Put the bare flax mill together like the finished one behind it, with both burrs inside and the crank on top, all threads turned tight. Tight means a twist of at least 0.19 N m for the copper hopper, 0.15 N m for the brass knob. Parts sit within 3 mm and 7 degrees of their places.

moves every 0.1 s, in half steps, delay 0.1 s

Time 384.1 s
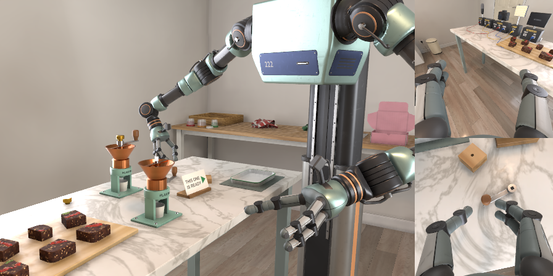C509 R463586643543582462434500425040t500471646i512527646m488528646e502494652 L529563409409529471470503595126t500575645i512426647m488426647e650519457

R509512491
R515526482t500505500i500496500m500497500
R519532480m500496500
R518530483t500505500
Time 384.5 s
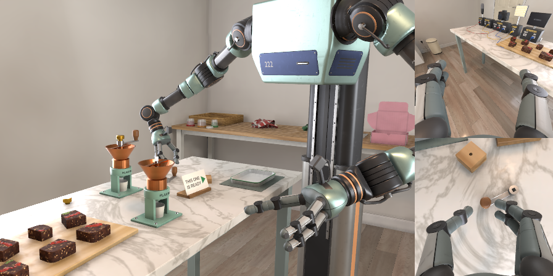C509 R464590641543582462434500425037t500473646i512526646m488527646e503497652 L529563409409529471470503595126t500575645i512426647m488426647e650520457

R515526485t500505500i500496501m500496501
R512522489t500505500i500496501m500496501
R509512495t500505500i500495500m500496500
Rt500505500i500494500m500494500
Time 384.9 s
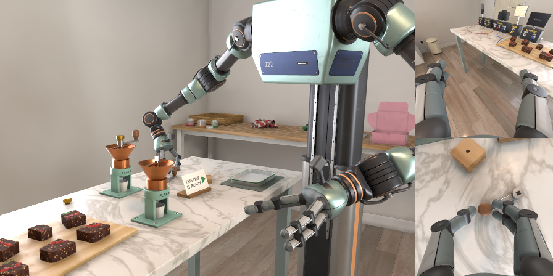C509 R467596638543582462434500425026t500479646i512522647m488522647e506501650 L529563409409529471470503595126t500575645i512426647m488426647e650519457

Rt500505500i500494500m500494500
Rt500505500i500494500m500495500
Rt500501500i500494500m500499500
Rt500502499i500498499m500498499
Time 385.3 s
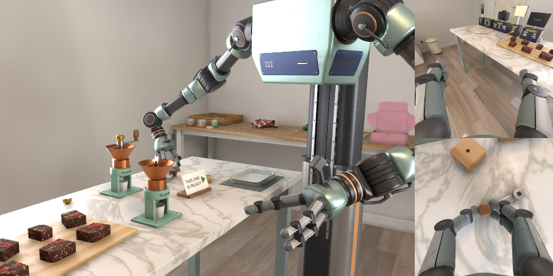C509 R467596638543582462434500425018t500482646i512517647m488518647e506502650 L529563409409529471470503595126t500575645i512426647m488426647e650519457

Rt500510496i500493497m500492497
Rt500518492i500488495m500486495
R502494499t500520491i500486494m500484494
R500478500
R500462500500498500500i500486494
